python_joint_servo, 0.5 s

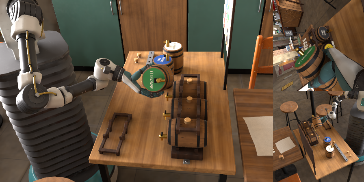R joints -29 48 117 -34 -60 -127, 397 -498 232, 93 -32 19, -6 -62 -79, 96, tips 17 -12 122, 20 108 122, 3 107 125, -14 106 121, -28 105 102. Torso joints 369. Base. Camera -51 -1364 918, 30 74 -60, 89 -44 -10
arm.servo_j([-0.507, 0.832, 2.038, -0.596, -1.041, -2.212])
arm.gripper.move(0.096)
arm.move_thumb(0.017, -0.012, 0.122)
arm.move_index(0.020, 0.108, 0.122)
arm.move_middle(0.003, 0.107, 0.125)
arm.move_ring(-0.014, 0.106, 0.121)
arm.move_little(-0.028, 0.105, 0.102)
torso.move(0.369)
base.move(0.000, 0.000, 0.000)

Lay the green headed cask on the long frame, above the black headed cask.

arm.servo_j([-0.311, 0.818, 2.092, -0.301, -1.283, -2.137])
arm.gripper.move(0.091)
arm.move_thumb(0.013, 0.039, 0.120)
arm.move_index(0.020, 0.071, 0.127)
arm.move_middle(0.004, 0.079, 0.125)
arm.move_ring(-0.012, 0.089, 0.124)
arm.move_little(-0.028, 0.103, 0.103)
